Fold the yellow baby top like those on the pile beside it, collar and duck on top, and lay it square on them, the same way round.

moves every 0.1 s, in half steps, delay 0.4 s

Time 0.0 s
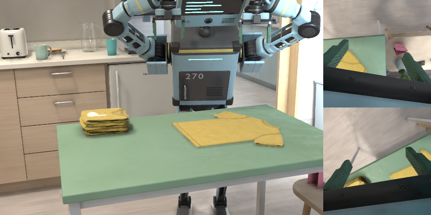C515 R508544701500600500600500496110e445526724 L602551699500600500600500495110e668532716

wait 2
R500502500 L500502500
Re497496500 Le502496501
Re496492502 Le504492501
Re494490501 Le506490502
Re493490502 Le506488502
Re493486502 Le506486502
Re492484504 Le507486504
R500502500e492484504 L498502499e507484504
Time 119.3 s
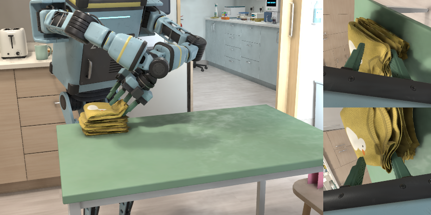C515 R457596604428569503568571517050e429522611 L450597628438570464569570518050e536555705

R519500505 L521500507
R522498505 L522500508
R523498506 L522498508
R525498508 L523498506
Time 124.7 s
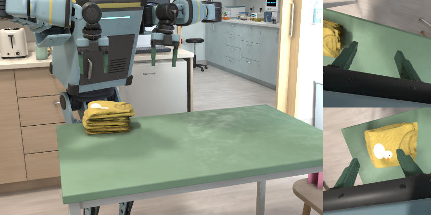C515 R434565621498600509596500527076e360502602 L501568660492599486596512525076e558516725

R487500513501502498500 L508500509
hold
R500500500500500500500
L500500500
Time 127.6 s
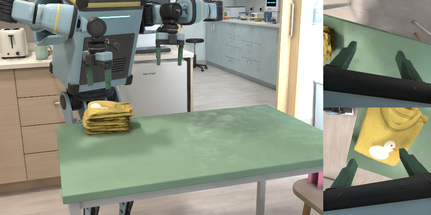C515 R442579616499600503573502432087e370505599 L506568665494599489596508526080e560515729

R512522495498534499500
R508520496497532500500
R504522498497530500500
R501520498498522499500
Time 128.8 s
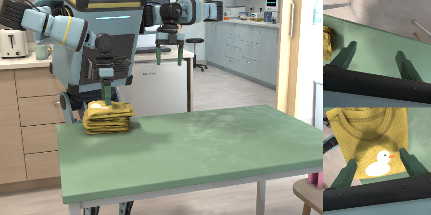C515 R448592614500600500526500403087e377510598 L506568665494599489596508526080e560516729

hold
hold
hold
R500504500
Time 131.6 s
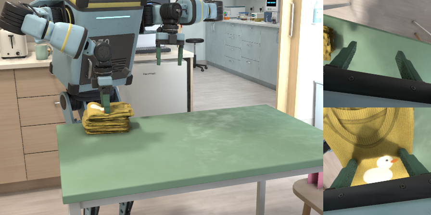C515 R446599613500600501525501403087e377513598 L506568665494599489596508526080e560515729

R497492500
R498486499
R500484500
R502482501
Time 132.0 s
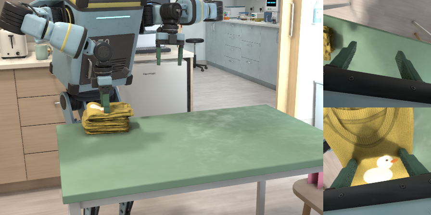C515 R446599613500600501525501403087e377513598 L506568665494599489596508526080e560516729

R502484501
R503486500500500500507
R509488502
R517488504500500500504
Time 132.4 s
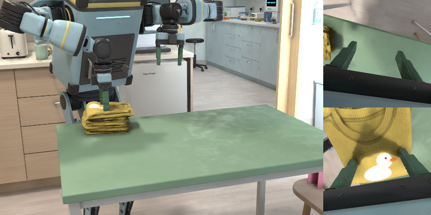C515 R446595613500600500525500403087e376511598 L506568665494599489596508526080e560515729

R534490510500498500500
R548490514500498500505
R555492515500498500500e558492502
R558496514e557492503
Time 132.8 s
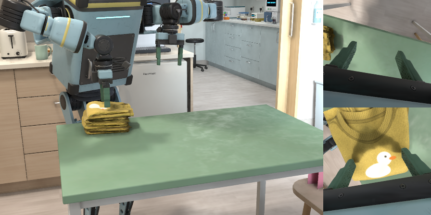C515 R448592614500600500525500403098e377510598 L506568665494599489596508526080e560515729

R558498514e556498505
R555502515498500499504e556502507
R554508516e553506508
R553510515e552508509
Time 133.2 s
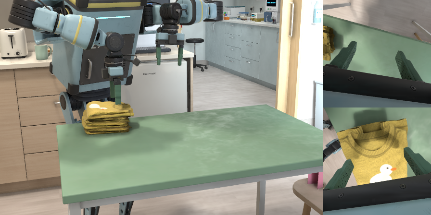C515 R459591617500600500527500404103e389509598 L506568665494599490596508526080e560516729

R544512513e546510510
R536512509
R522516505
R509516502
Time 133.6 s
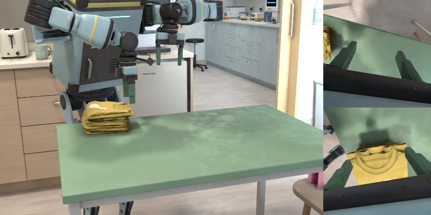C515 R471592620500600500527500404107e401510600 L506568665494599490596508526080e560516729

R503518500
R502518501
R502518501
R500518500
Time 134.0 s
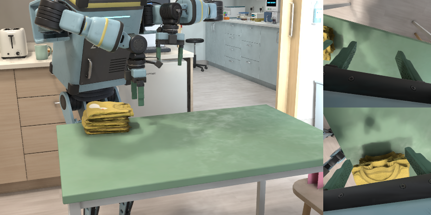C515 R476595621500600500527500404107e407512601 L506568665494599489596508526080e560515729

R500520500
R500518500
R501514498
R500512500
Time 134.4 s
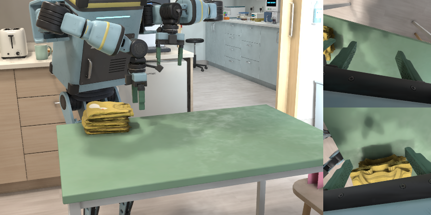C515 R476599622500600500527500404107e408514601 L506568665494599489596508526080e560515729

R500508500
hold
R500500500
hold
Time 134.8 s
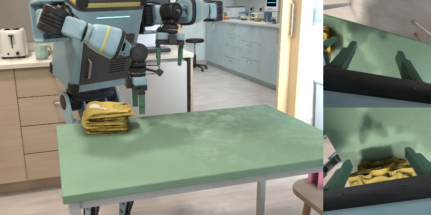C515 R477602621500600500526500404107e408516601 L506568665494599489596508526080e560515729

hold
R496500499
R493500499
R490500497
R488500495
R488500495
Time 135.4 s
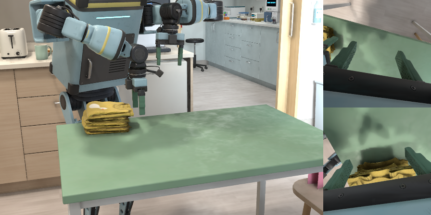C515 R477603622500600500527500404107e408517601 L506568665494599489596508526080e560515729

R487502497
R487502497
R487500497
R488498495
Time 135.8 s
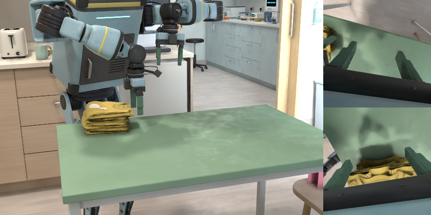C515 R474603621500600500527500404107e406516600 L506568665494599489596508526080e560515729

R490500497500498500500
R490500497
R491500498
R493500496
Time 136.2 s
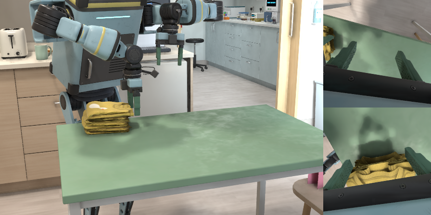C515 R472603620500600500526500404107e403516600 L506568665494599489596508526080e560515729

R494500498
R494500498
hold
hold
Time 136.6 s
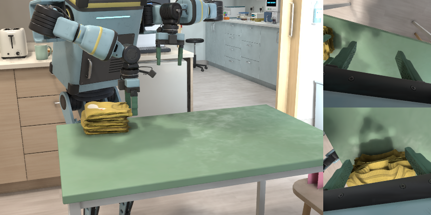C515 R470603620500600500527500404107e401516599 L506568665494599489596508526080e560515729

hold
R504500501
R510498503
R515498504
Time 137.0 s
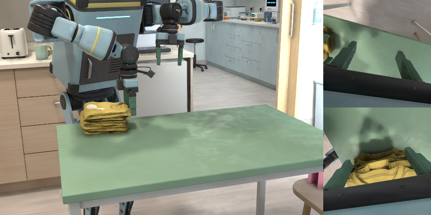C515 R469603619500600500527500404107e401516599 L506568665494599489596508526080e560515729

R516498506
R516496506
R515494504e515492504
R509492502
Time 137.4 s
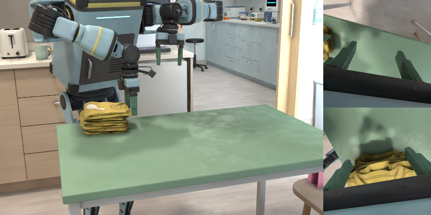C515 R470603620500600500527500404107e402516599 L506568665494599489596508526080e560515729

R504486501
R502470501500498500500
R499456502
R497444503500498500500
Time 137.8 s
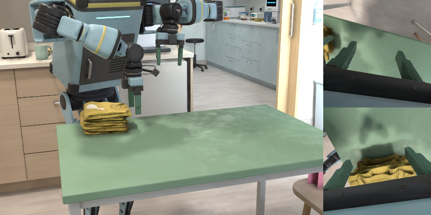C515 R473601621500600500527500404107e405515600 L506568665494599489596508526080e560516729

R497436500500496500500
R494434501
R489438501
R476438498502500501500e469462500
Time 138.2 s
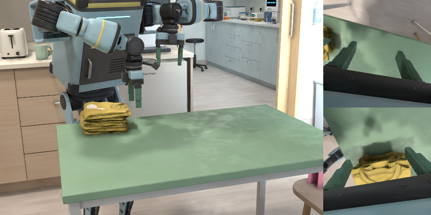C515 R473593621500600500529500404107e404511600 L506568665494599489596508526080e560515729

R461434497
R453436495
R447440495
R445448494
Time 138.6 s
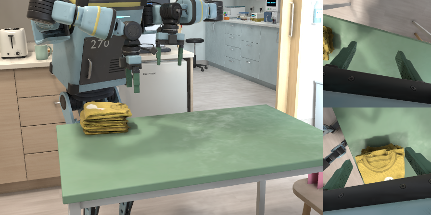C515 R470579621500600500530500405107e398503600 L506568665494599489596508526080e560516729

R447456492
R450464492501500498500
R452470492503500497500
R452476492503500497500
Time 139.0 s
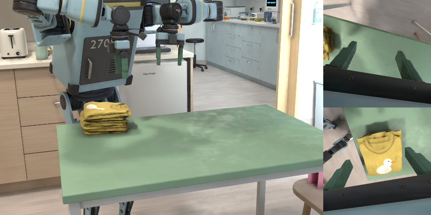C515 R459566620500600500530500405107e385497600 L506568665494599489596508526080e560516729

R455480491501500496500e443496510
R458484491
R462486492501500498500
R469490493501500498500
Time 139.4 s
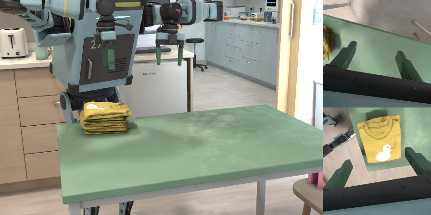C515 R448559618502600501530500405107e372497601 L506568665494599489596508526080e560516729

R474494494501500498500
R485496496
R496498499
hold
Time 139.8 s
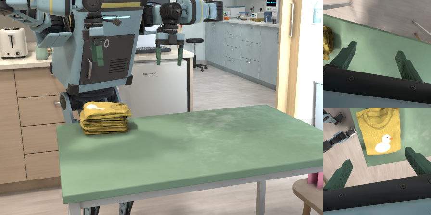C515 R440556616505600501530500405107e361497603 L506568665494599489596508526080e560516729

hold
hold
hold
hold
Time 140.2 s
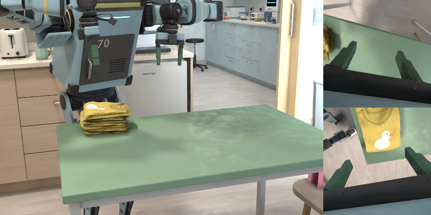C515 R438555616505600502530500405107e359498604 L506568665494599489596508526080e560516729

hold
hold
hold
hold
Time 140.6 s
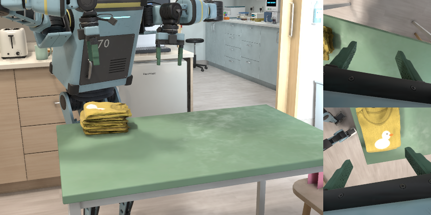C515 R438555616505600502530500405107e359498604 L506568665494599489596508526080e560516729

hold
hold
hold
hold
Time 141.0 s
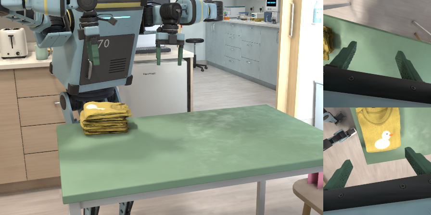C515 R438555616505600502530500405107e359498604 L506568665494599489596508526080e560516729

done
